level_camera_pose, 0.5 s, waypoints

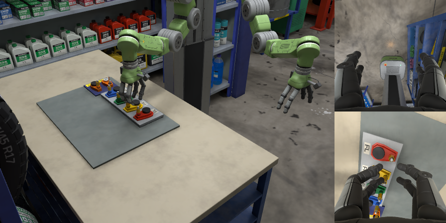R -153 714 1172, 0 100 0, -57 0 -82, 31, tips 19 -23 146, 18 23 147, -18 23 147, -18 -23 147. L 533 750 1176, 0 100 0, -86 0 -51, 126, tips 18 74 147, 18 -74 147, -18 -74 147, -18 74 147. Base. Camera 826, -1 55 83, 100 1 0
R462679543500600500443500418031t500500500i500500500m500500500r500500500 L633687544500600500414500449126t500500500i500500500m500500500r500500500 B500500500

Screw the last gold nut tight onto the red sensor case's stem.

R460671548500600500443500418040t500495500i500505500m500506500r500494500
